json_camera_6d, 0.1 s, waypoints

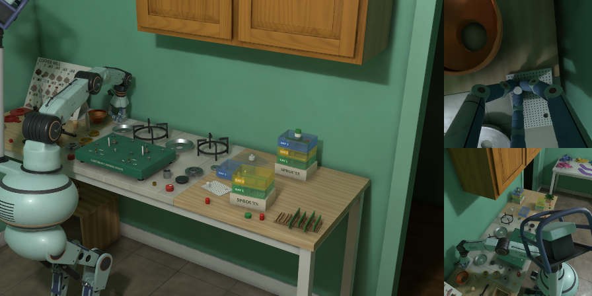R -560 -160 3043, -20 80 56, 94 -1 35, 9, tips 0 -12 146, 11 6 146, -11 6 146. Base. Camera 1116, 0 -91 -41
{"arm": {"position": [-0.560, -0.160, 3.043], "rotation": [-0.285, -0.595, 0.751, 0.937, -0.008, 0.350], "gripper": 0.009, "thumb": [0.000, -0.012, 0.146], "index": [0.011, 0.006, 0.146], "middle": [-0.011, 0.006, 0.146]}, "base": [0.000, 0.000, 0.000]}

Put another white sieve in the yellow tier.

{"arm": {"position": [-0.560, -0.214, 3.017], "rotation": [-0.291, -0.600, 0.745, 0.933, -0.008, 0.359], "gripper": 0.000, "thumb": [0.000, 0.003, 0.138], "index": [-0.009, -0.005, 0.133], "middle": [0.008, -0.004, 0.134]}, "base": [0.000, 0.000, 0.000]}
